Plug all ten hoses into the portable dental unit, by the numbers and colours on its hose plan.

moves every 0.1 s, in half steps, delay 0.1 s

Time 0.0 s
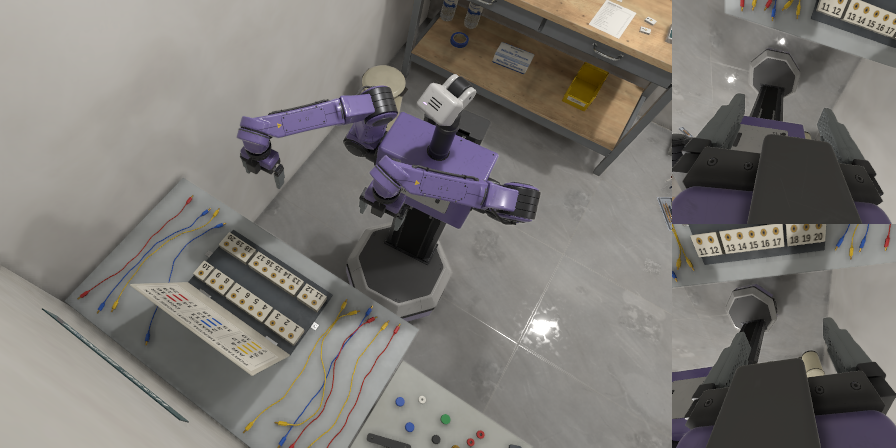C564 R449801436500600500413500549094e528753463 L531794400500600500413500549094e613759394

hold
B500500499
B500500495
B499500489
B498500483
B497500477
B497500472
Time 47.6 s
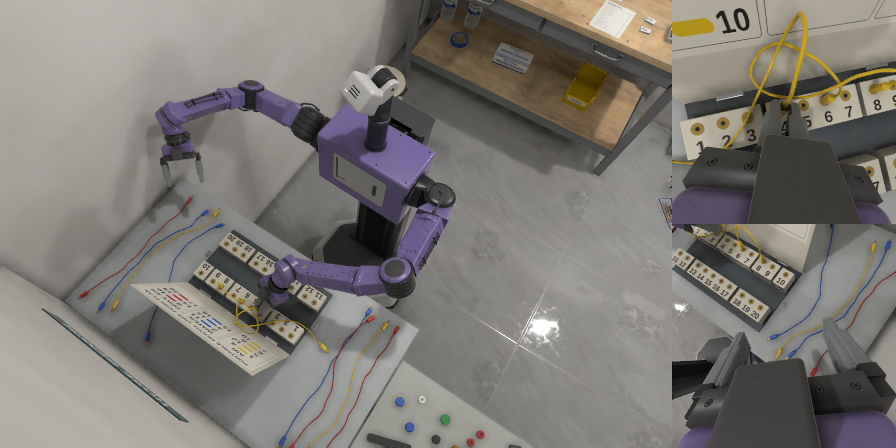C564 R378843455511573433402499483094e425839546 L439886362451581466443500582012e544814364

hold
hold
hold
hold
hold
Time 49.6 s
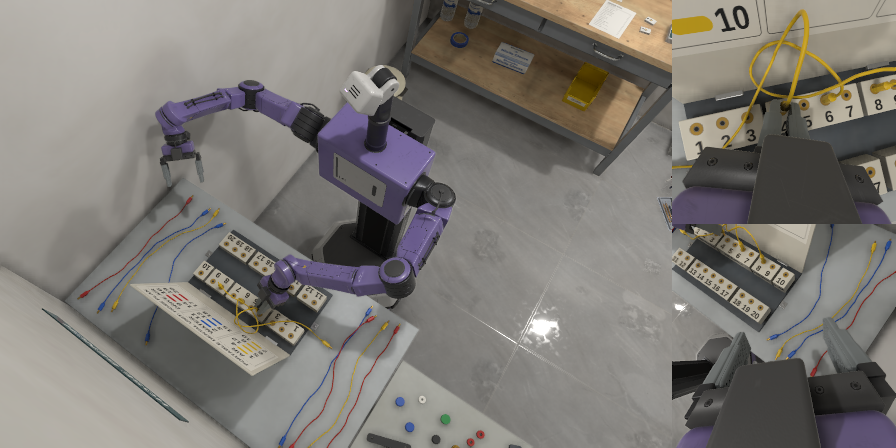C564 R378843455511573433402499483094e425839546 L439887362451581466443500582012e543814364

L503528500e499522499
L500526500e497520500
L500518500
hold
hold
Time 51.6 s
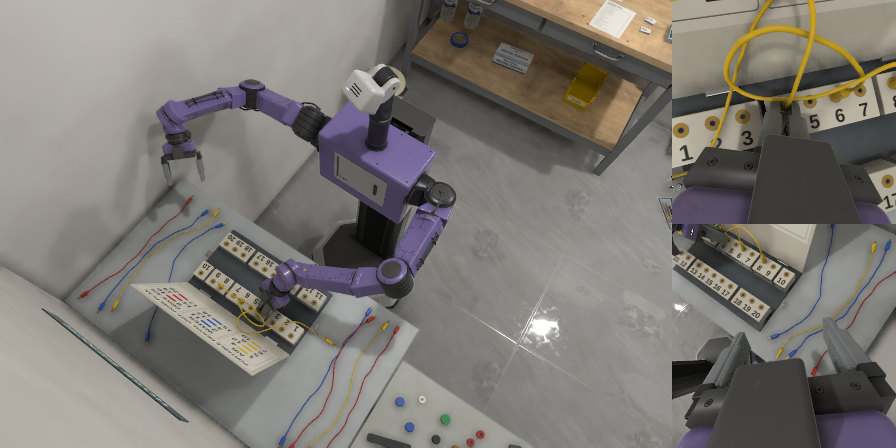C564 R379842456511573432402499483094e425839546 L439895362452581467443500582012e542819365

L500504500501500499500
L499498499500500500500
L497494500
L497492500
hold
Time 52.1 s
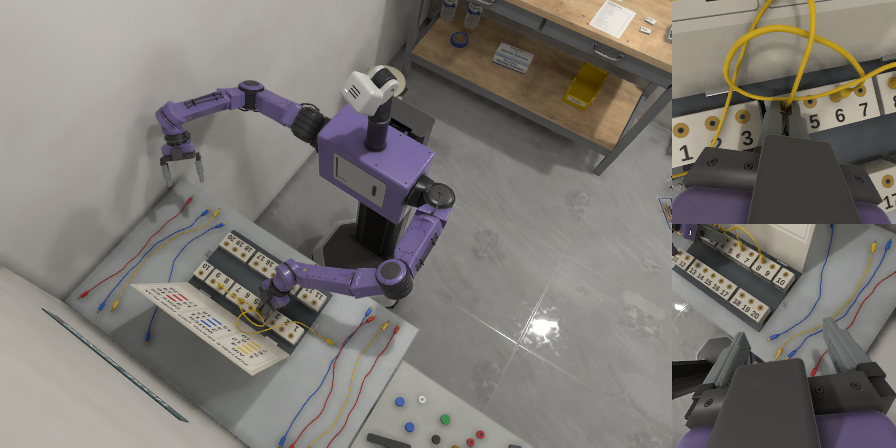C564 R378843455511573433402499483094e425839546 L439895362452581467443500582012e542818365

hold
hold
L500500500500500500500
hold
hold
hold
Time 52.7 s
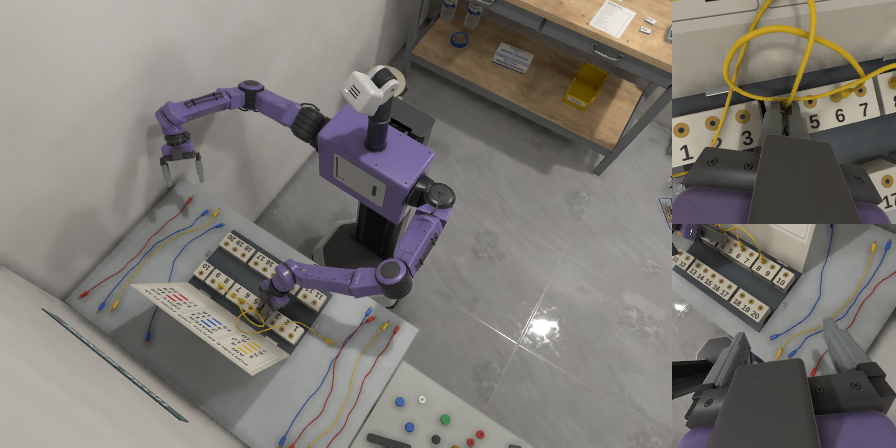C564 R378842455511573433402499483094e425839546 L439895362453582467443500582012e542818365

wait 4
L500500500500500500510
hold
hold
hold
L504492502499500501500
L518458514499502501500
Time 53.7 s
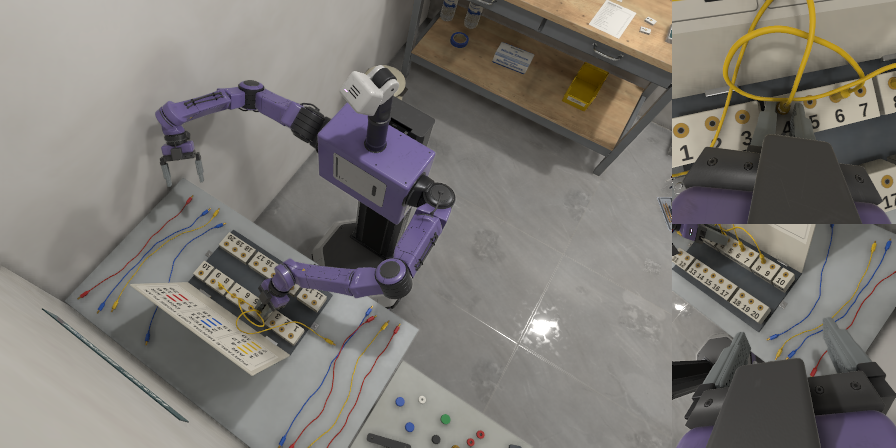C564 R378843455511573433402499483094e425839546 L439895362453582467443500582022e542818365

L534420523497502500500
L548380532496504496500e549420488
L561366531492508485500e551412494
L579380510483522467500e551420497
L597416480474534448500
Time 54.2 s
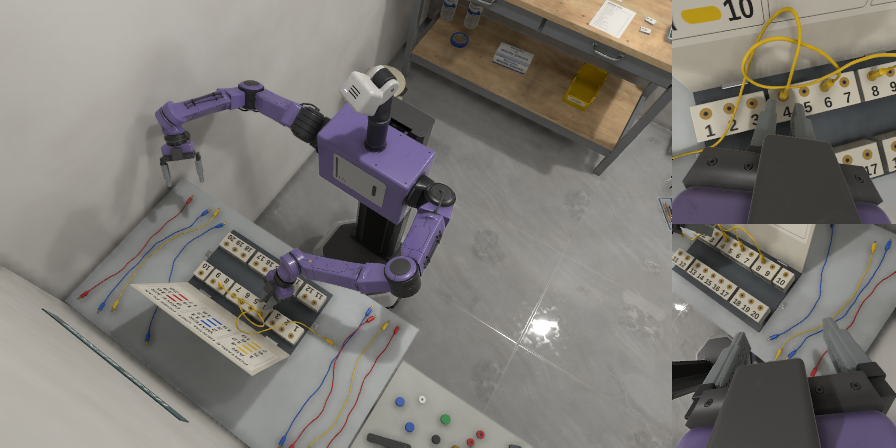C564 R378843455511573433402499483094e425839546 L444883365452581466444502583022e548807363

L612468448471548432500
L617508427471554423533e537478493
L617530421476556417500e522496494
L613532422482552411500e506502497
L608522432491548406500e488498505
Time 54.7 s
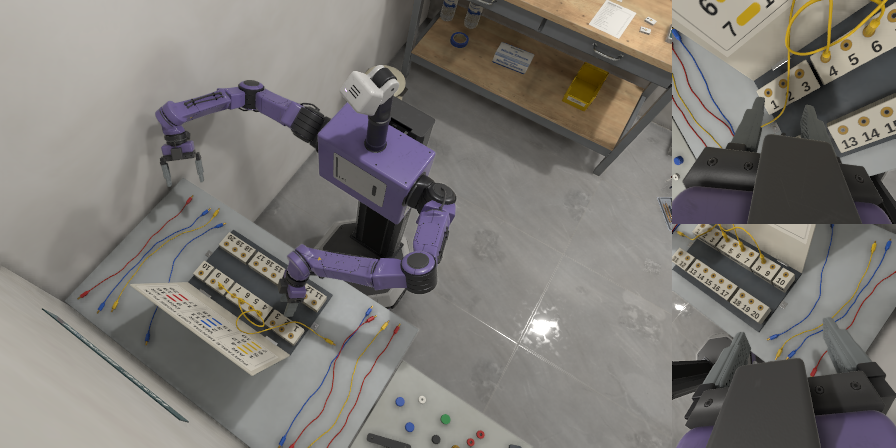C564 R378843455511573433402499483094e425839546 L463871359474589462473531591048e556799362

L605512440498542402500e468496512
L599504449505536401500e454498517
L593508457511532401500e441508521
L583530463516530402500e427530523
L570556470519528408500e417554524
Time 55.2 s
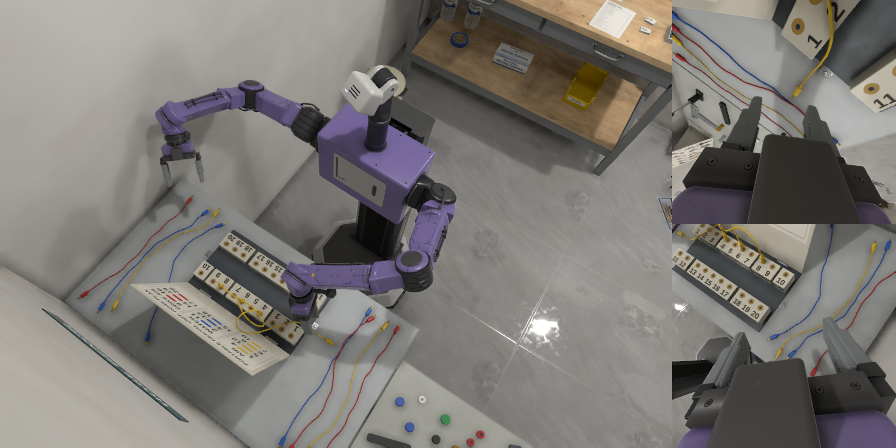C564 R378843455511573433402499483094e425839546 L485875346523589460528534590055e552799364

L548582478518524422500e418576523
L529588487516518443500
L514568495509512465500
hold
hold
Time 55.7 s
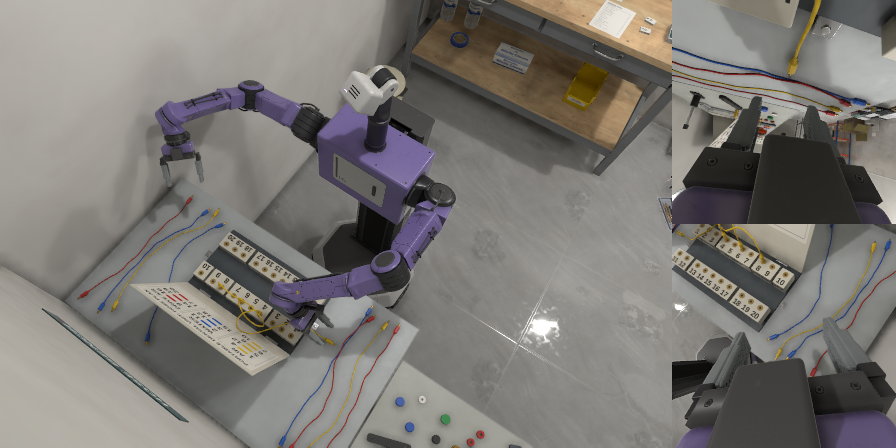C564 R378843455511573433402499483094e425839546 L494887342556574463550505586055e538811368

hold
L500500500500500500500
hold
L500500500
L501504499500500500468
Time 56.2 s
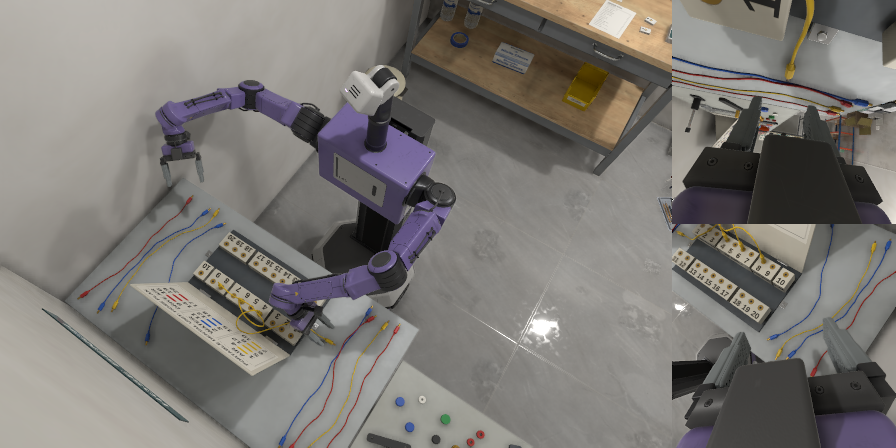C564 R378843455511573433402499483094e425839546 L495890342559571463552502585055e537812369

L507522496501498499500
L512540495
L513556494503498497500
L512562495
L507558496e494544500
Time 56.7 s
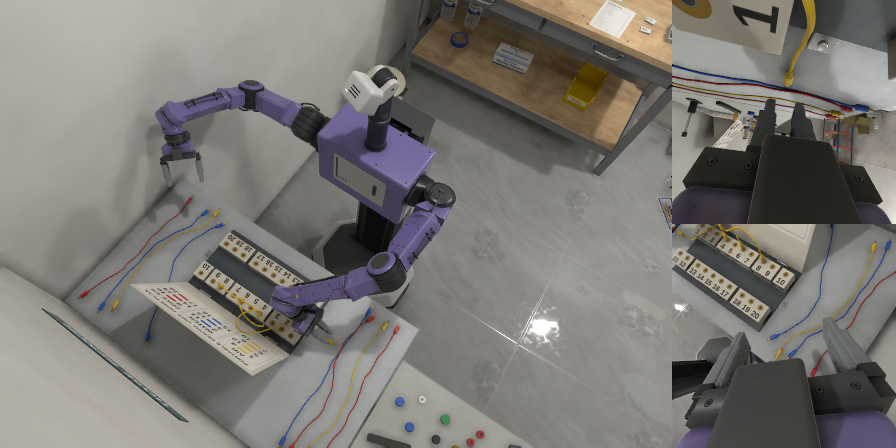C564 R378843455511573433402499483094e425839546 L496895341560571464551501586023e536815368

L504550499
L501536499
L500524500
hold
L500506500500500500478
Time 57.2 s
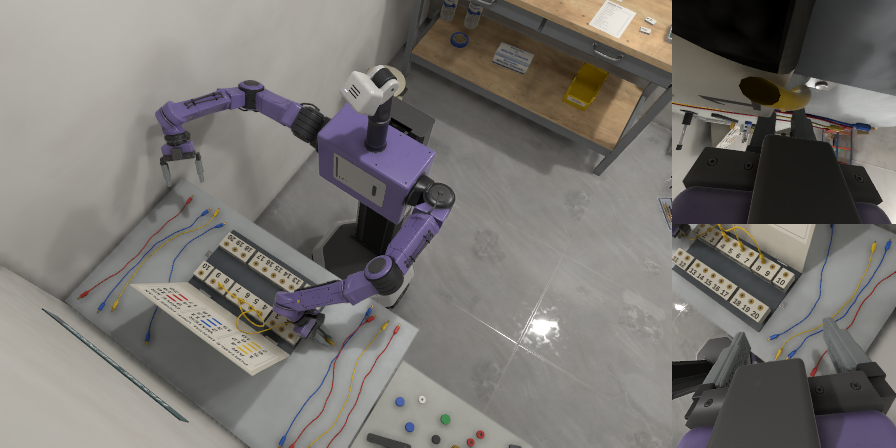C564 R378843455511573433402499483094e425839546 L497903341561571464551500586023e535822369

hold
hold
hold
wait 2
L500462500501498507500
L497424500499496517500e539438478
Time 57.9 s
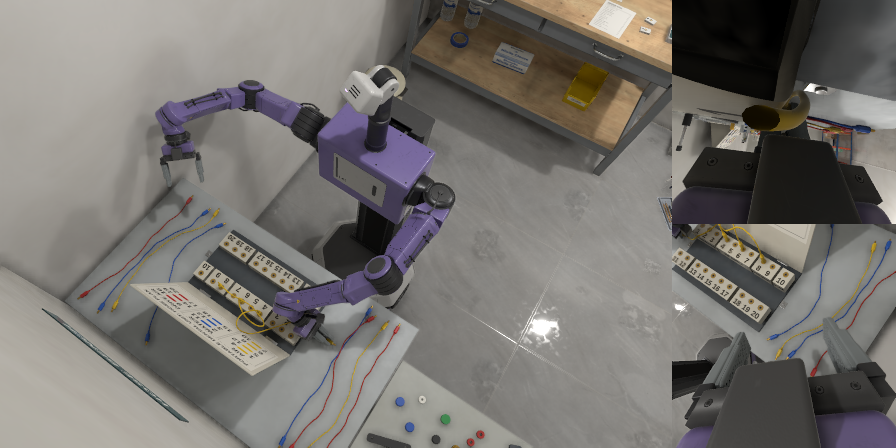C564 R378843455511573433402499483094e425839546 L497904341561571464551500586012e535822369

L490384501499490538500
L483370508500484559500
L478376512502478577500e627406458
L474394513503476587500e642432461
L470414511507474591500e646464465
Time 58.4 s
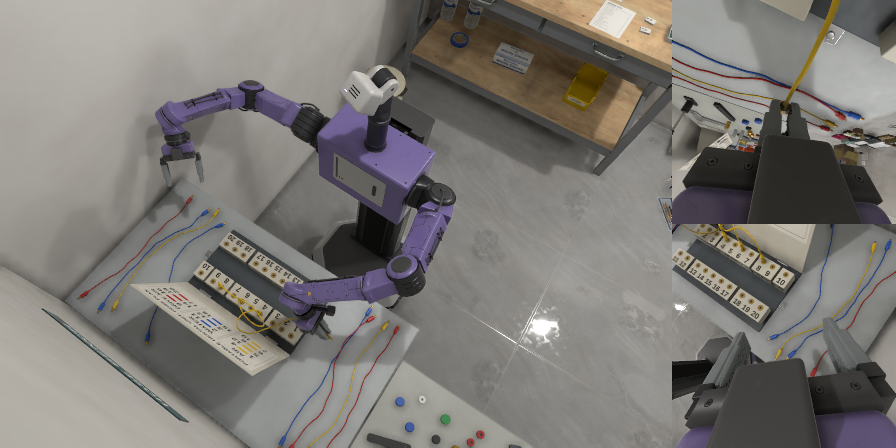C564 R378843455511573433402499483094e425839546 L494884342538587468541515590012e548806363

L464426511511472593500e644488472
L460434509516472593500
L456438508519474593500
L452442506524476592500
L443448503526478592500e606550496
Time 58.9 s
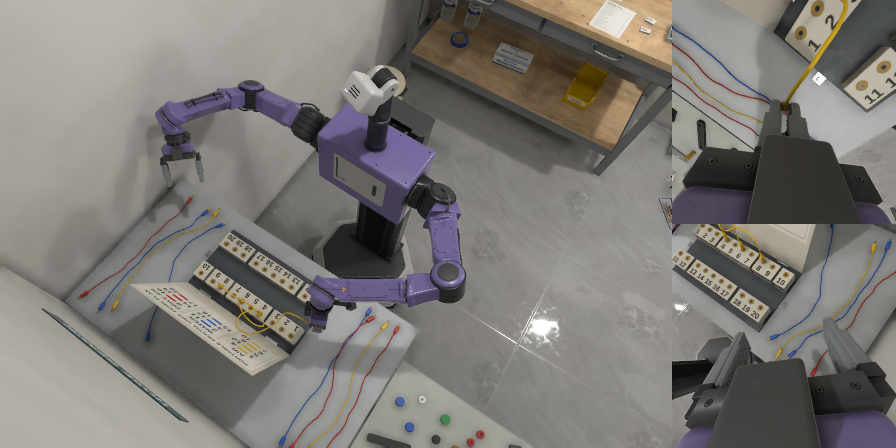C564 R378843455511573433402499483094e425839546 L487870343485596478511524597012e575803358

L433470501531482591500
L425500497532484587500
L424550496528490569500
L428592495520492549500
L438614494513496529500e467568490
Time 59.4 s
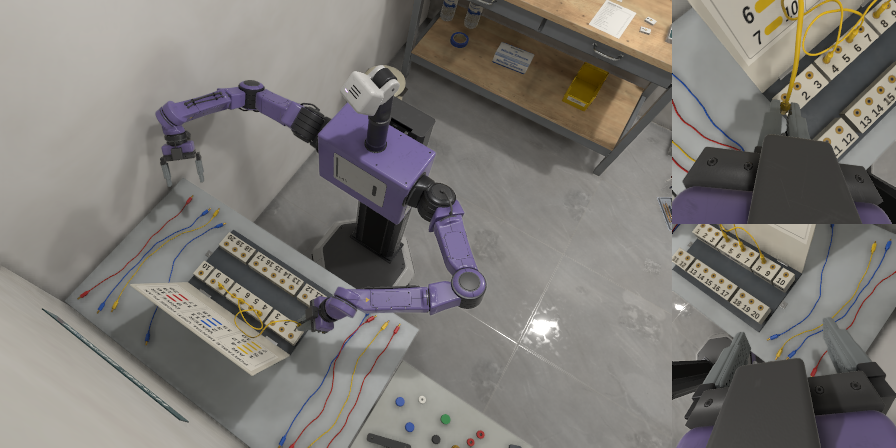C564 R378843455511573433402499483094e425839546 L475867344440580490491506599012e591813357

L451612496e456562493
L466580498e466544495
Le476524497
hold
L500508500500500500500
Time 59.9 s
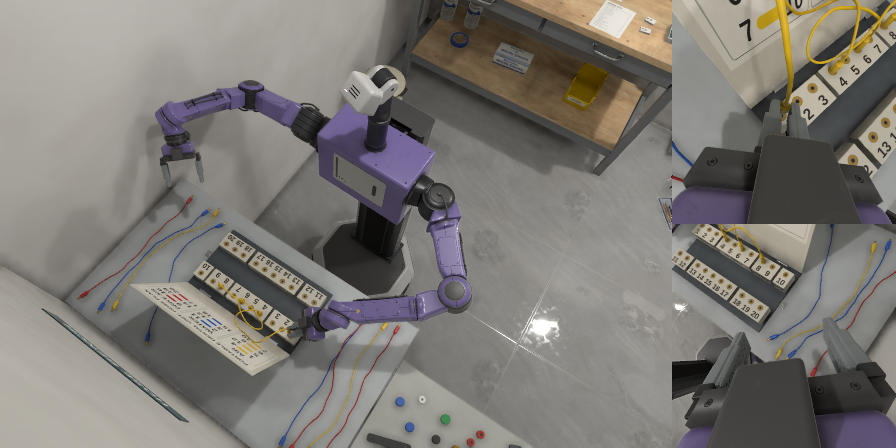C564 R378843455511573433402499483094e425839546 L466885343431572493489499599012e585824355

hold
hold
L503518503
L504530504
L504538504499500501500
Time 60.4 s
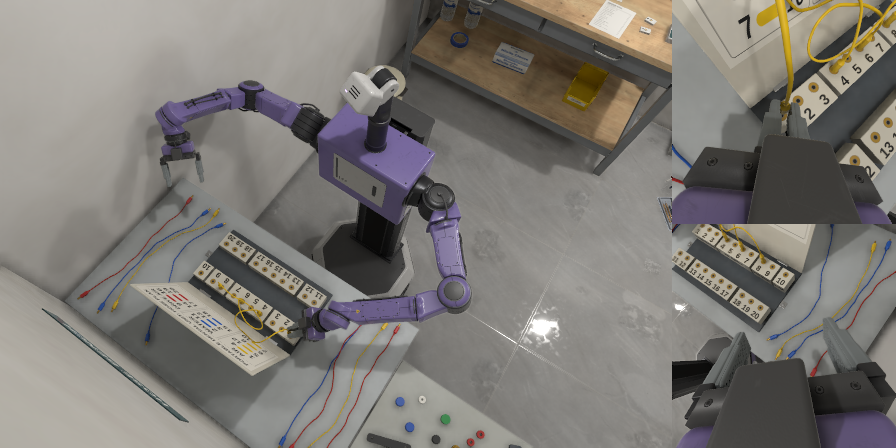C564 R378843455511573433402499483094e424839546 L466886343431572493489499599012e584824355

L501534501
L501530501
L501526501
L500518500
hold
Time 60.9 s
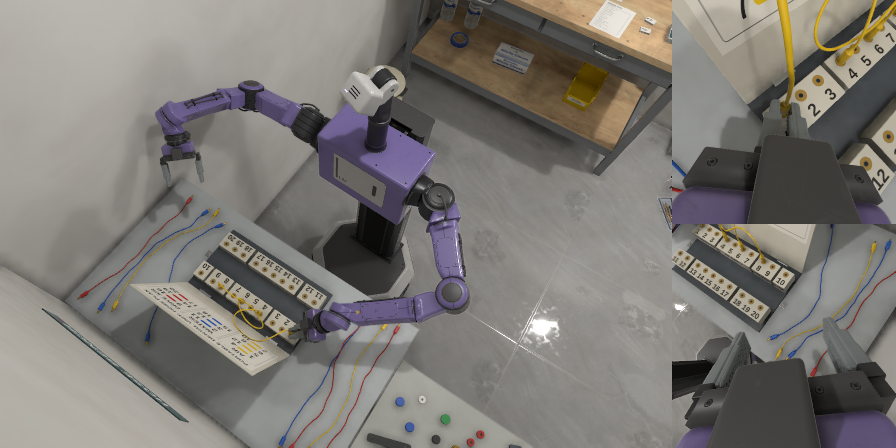C564 R378843455511573433402499483094e424839546 L466892343430571492489500599012e584826355

hold
hold
hold
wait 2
L501520501500500494500
L501534501502500493500
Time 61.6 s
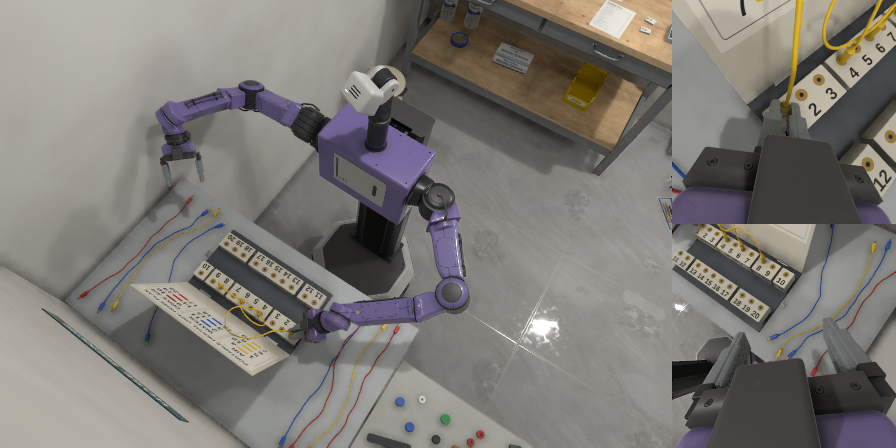C564 R378843456511573433402499483094e424839546 L466892343430571492489500599012e584827355

L503544503502500490500
L503550503503500489500
L504544502503500489500
hold
hold
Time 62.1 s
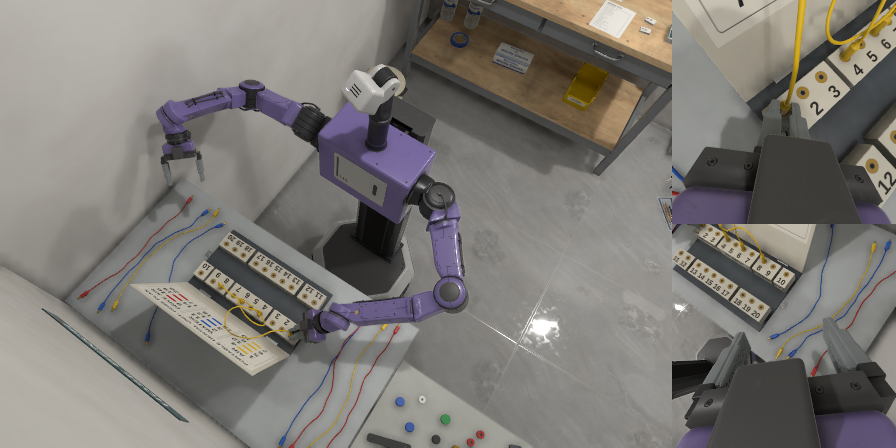C564 R378842456511573432402499483094e424839546 L466895343431572492489501599012e582827355

L503534503
L501520501502500493500
L500504500501500499500
L500498500e503504500
L500494500501502501510
hold
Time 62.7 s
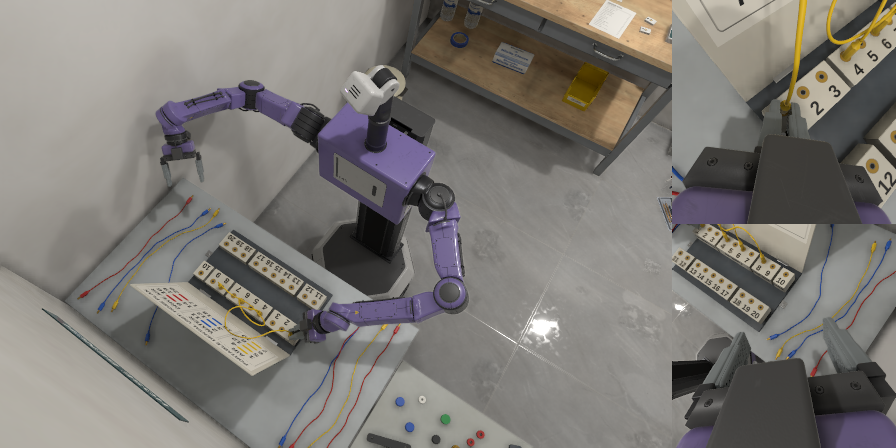C564 R378843456511573433402499483094e424839546 L466895343431572492488500599012e583827355

L499496499
L500498500500500500500
hold
hold
hold
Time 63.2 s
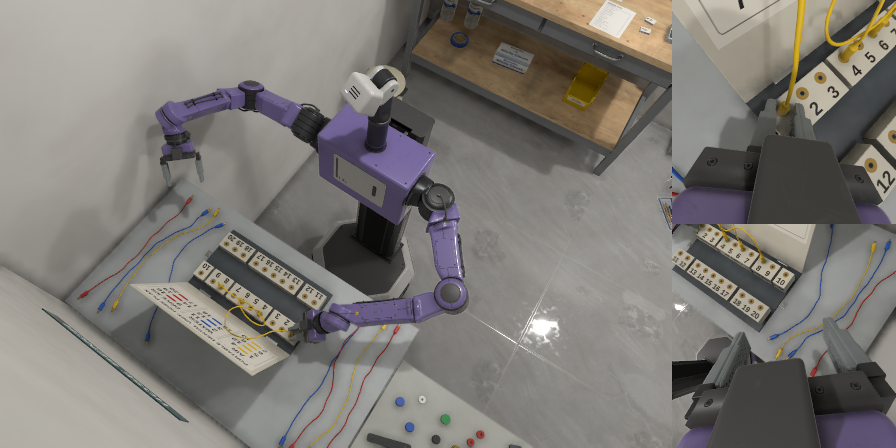C564 R378842455511573433402499483094e424839546 L466894343430571492489500599022e583828355

L500500500
hold
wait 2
R516518494515492489460 L524468503
R533538489530486476500 L548432505
R548558484547484460500 L565388506
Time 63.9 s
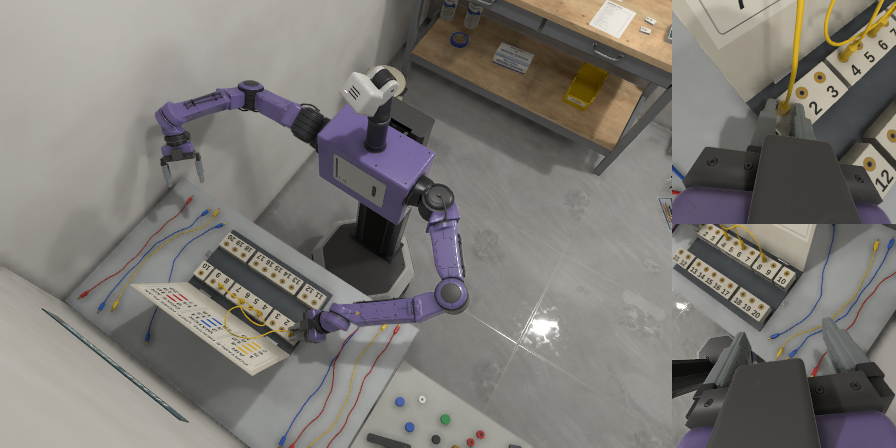C564 R379844455514575435402502481077e424839546 L467893343431571492489500599022e584827355

R555568480559490449500 L570362509e588450517
R551570479570502443500 L569344511499500501500e592450525
R541568479577516442500 L574342514e592456530
R531562483579528448500 L595364522496502501500e605472542
R522554483582538453500 L619392533494504503533
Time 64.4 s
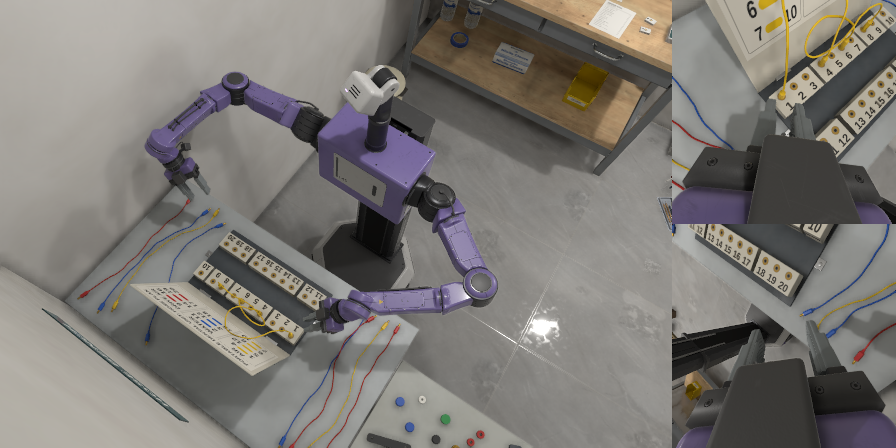C564 R388857451544584469410543489054e415820537 L481866345430571491488501599022e600818359

R516546485581546462500 L641438546494504508500
R512542486582550469500 L649474555496504514540
R508542488585552478500 L639504555502502517540
R503544489584552483500 L616516551506502519500
R501552489586552487500 L576514534505502514500
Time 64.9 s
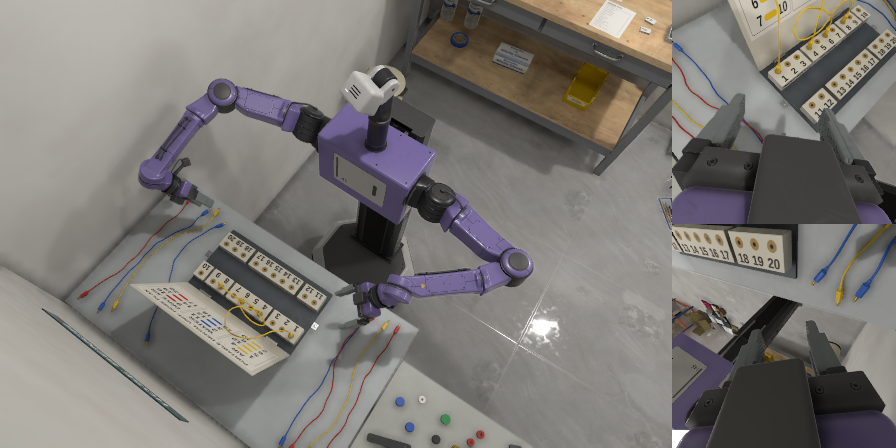C564 R391866448560580499428554543054e409805515 L507856353425565491490503599094e627820375

R499562490588550490500 L540510521
R499578490588546493500e500528360 L515504508
R499590490587542495500e505558359
R500598492575532497500e509582373
R502596496561524496500
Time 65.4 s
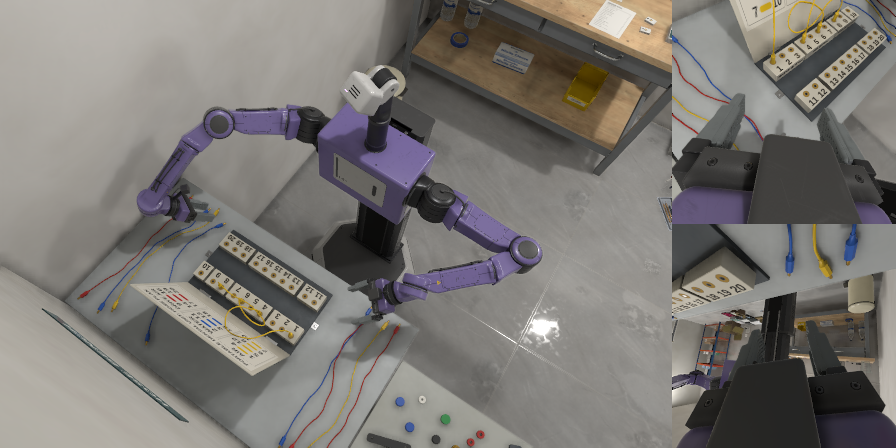C564 R391879447569569524452519586054e408805489 L514858357422562492491500600094e637824386

R503572497538514498500
hold
hold
hold
hold
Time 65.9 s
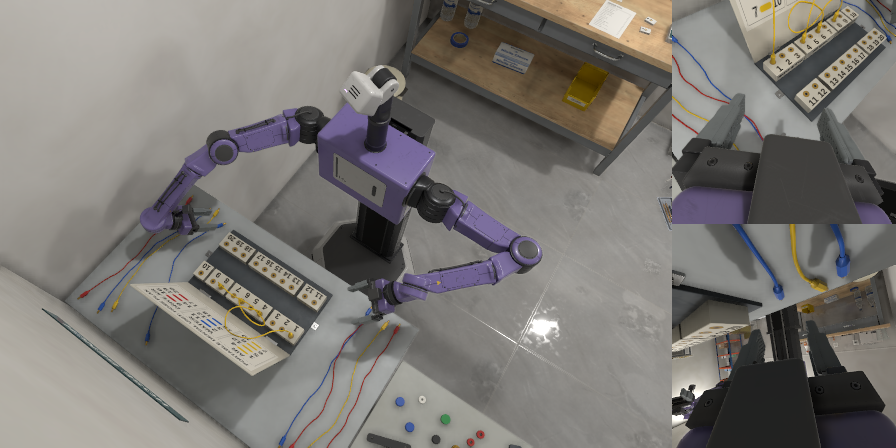C564 R391890446572561532459500591054e410818475 L514857357422562493491500600094e637824386

hold
R507518505500500500468
R512538508
R518554511
R515560511
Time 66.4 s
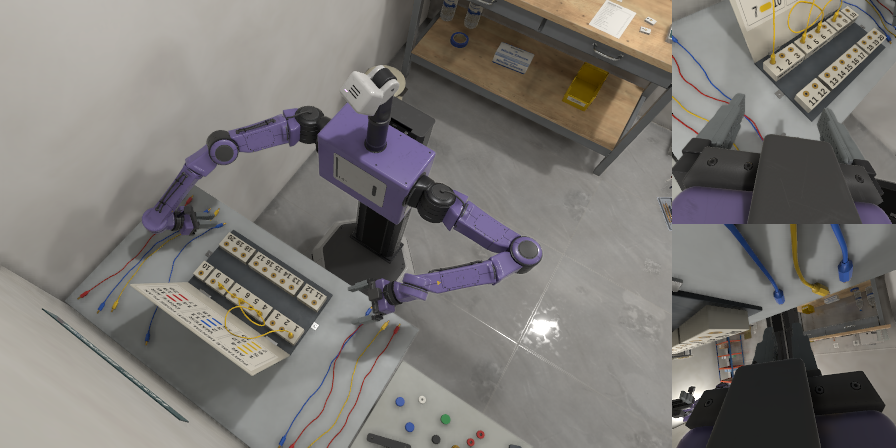C564 R392893447572562532459500591022e410819475 L514857357422562493491500600094e637824386

R510556508
R506550503
R501536501
R500524500
R500514500499502501500
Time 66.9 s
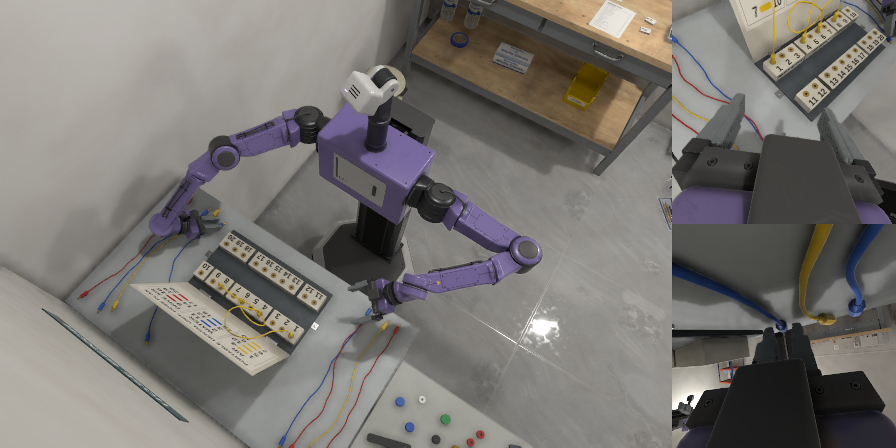C564 R394903448572561532459500591022e411825474 L514857357422562493491500600094e637824386

hold
R500504500
hold
hold
R500502500500500500478
hold
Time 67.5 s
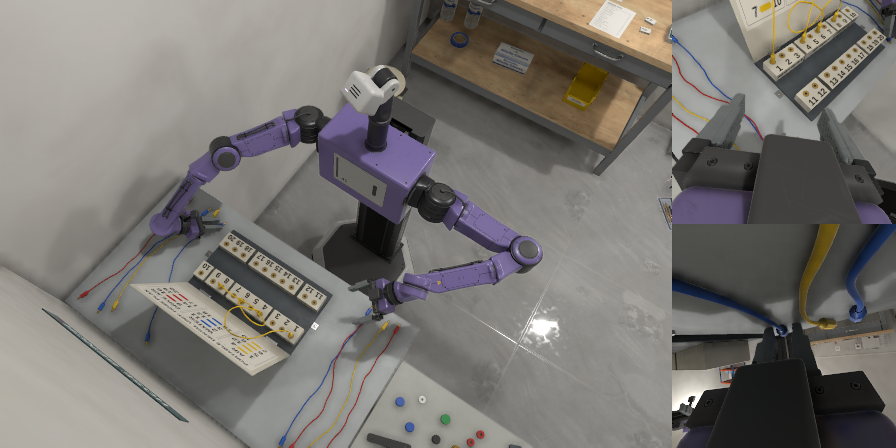C564 R394904448572562531460500592022e411826474 L514857357422562493491500600094e637824386

hold
hold
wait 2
R503462500498500504500
R504422499494502508500
R510376499489502515500e485368573
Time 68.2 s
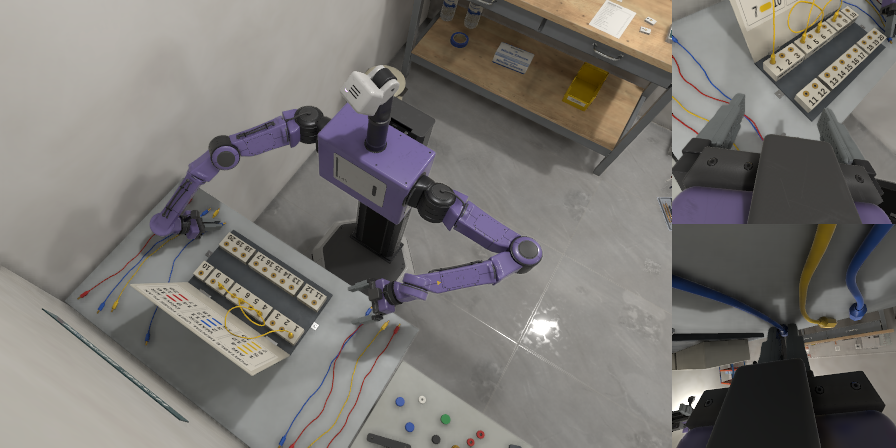C564 R394903448572562531460500592012e411825474 L514858357422562493491500600094e637824386

R518352500488504519500e496356595
R528340499485506522500e508360611
R533336497482508525500e521370616
R534336496480508526500e531388618
R536336495479508527500e539404615
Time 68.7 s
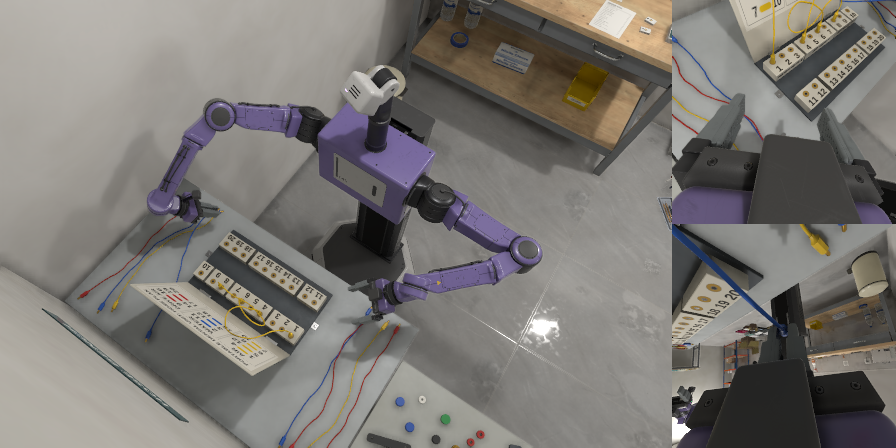C564 R398874447563575522463503593012e410798491 L514857357422562493491500600094e637824386

R539334495479510527500e547418609
R540334496479510527500e553428603
R543334497477512529500e557436594
R543336494479510530500e555452588 L500500500
R546336491479510530500e525500585
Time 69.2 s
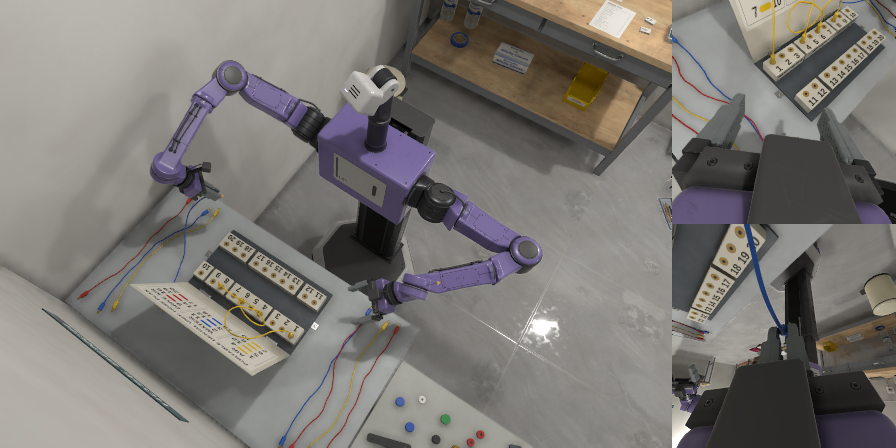C564 R404846446549587508467510594012e419782513 L514857357422562493491500600094e637824386

R545336487477510531500e500534572
R548340478476512533500e492538551
R547350466475510536500e498512518
R553388436482506537500e500488476
R557436408492500536500e500468438
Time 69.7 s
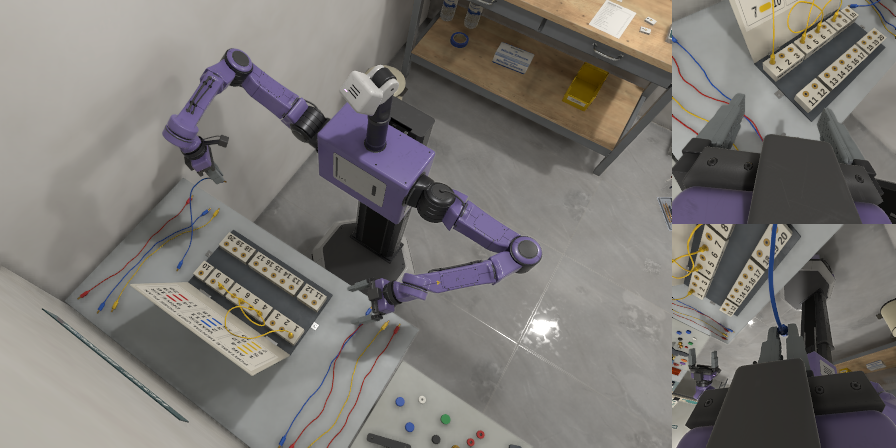C564 R414812442527596489471519594012e422783525 L514857357422562493491500600094e637824386

R550506388504494529500e498466411
R540564380510490520500e496472396
R535600380512486516500e494482389
R536612379509486516500e496488385
R546608375502484520500e503492384
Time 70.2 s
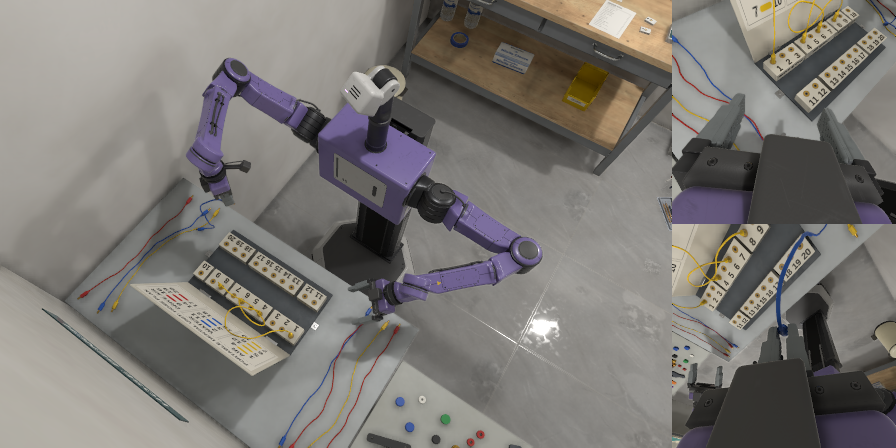C564 R422814424511599493465511593012e422777510 L514858357422562493491500600094e637824386

R558600370496484525500e510494383
R569590368489482529500
R577580364484480533500
R582572364478480536500e543492386
R586564363475480538500e554494384
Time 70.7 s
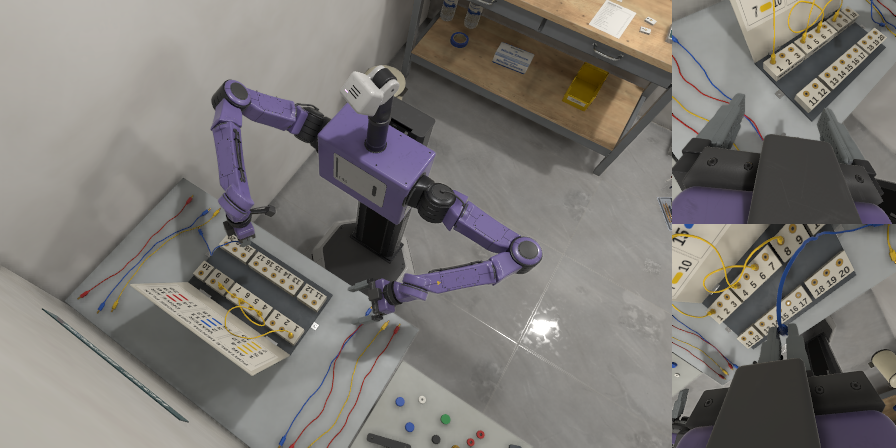C564 R434834396493599491453505588012e424775487 L514858357422562492491500600094e637824386

R588564364472480541500e564498383
R588568364474480543500e576504381
R582580370474480543500e584512381
R571594379475482541500e588526383
R549616399478484536500e578540395
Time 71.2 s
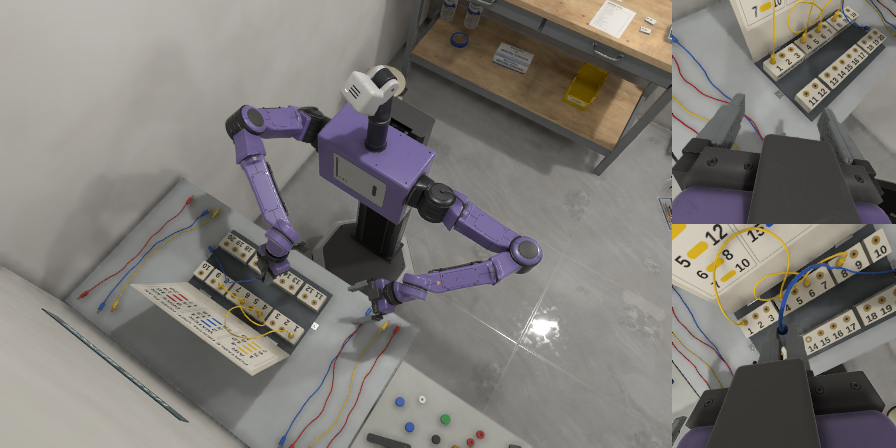C564 R449845373471592475442504582012e437775463 L514858357422562492491500600094e637824386

R525636421483488532500e563556406
R500650446486492523500e542566421
R483654464491496517500e528574432
R476642473e516574446
R474622480497498506500e509568457
